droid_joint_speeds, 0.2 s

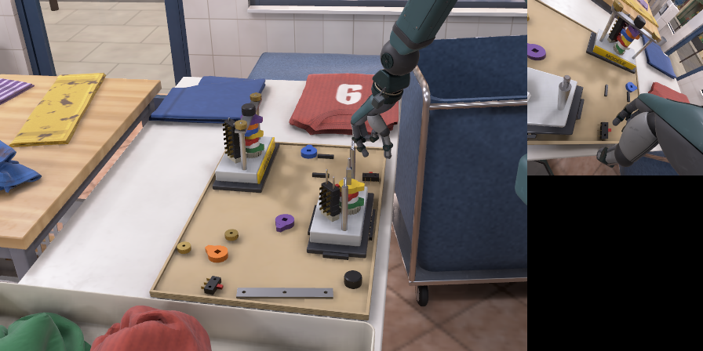R joints 81 35 116 10 -7, 145 -466 92, -12 28 -95, 25 -92 -31, 30, tips 15 16 125, 15 78 125, 6 43 74. Torso joints 695. Base. Camera 932 547 805, -38 -77 -52, -88 48 -5

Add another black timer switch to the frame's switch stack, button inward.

[0.05, 0.19, 0.17, -0.61, 0.43, 0.69, 0.000, 0.000, 0.000, 0.000, 0.000, 0.000, 0.000, 0.000, 0.000, 0.000, 0.000, 0.000, 0.00]
